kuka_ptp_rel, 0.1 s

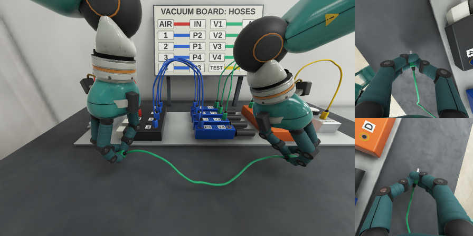R joints 95 48 -103 105 -96 91 51, 405 -243 50, -5 -51 -86, -89 -36 27, 0, tips 0 -7 143, 12 -1 142, -12 14 147. L joints 100 45 -99 107 -88 74 52, 400 120 63, -1 16 -99, 88 -47 -9, 0, tips 0 8 144, 12 1 143, -12 -14 147. Torso joints 484. Base. Head 0 29. Camera 199 0 247, 88 0 -48, 0 -100 0

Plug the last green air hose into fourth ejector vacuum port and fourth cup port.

R: PTP_REL {A1 -0.32, A2 2.70, A3 1.36, A4 0.45, A5 1.11, A6 -1.96, A7 -1.46}
L: PTP_REL {A1 -0.27, A2 0.25, A3 0.87, A4 -0.16, A5 0.61, A6 -0.91, A7 1.67}
L: GRIP(0.2)
